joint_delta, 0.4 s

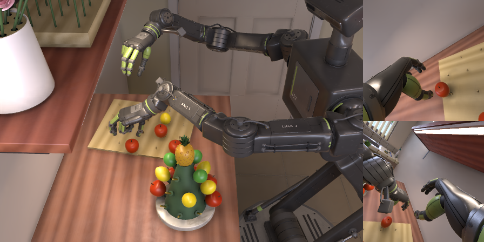R joints 68 46 -37 84 97 -57 -26, 612 -201 295, 38 43 -82, 53 63 57, 58, tips 15 10 124, 23 83 126, 6 83 126, -10 41 66, -22 39 59. L joints 88 -5 -94 57 42 -62 72, 661 -107 117, 25 -2 -97, -96 8 -26, 64, tips 15 -7 125, 23 -87 126, 6 -86 125, -10 -40 66, -21 -39 59. Torso joints 405. Base. Camera 623 878 1015, -11 -74 -66, -99 17 -2

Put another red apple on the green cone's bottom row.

R500500500500500500500501t500500500i500500500m500501500r500500499l500500500 L461480485492459507537501t500500500i500500500m500500500r500500500l501500499 B500500500
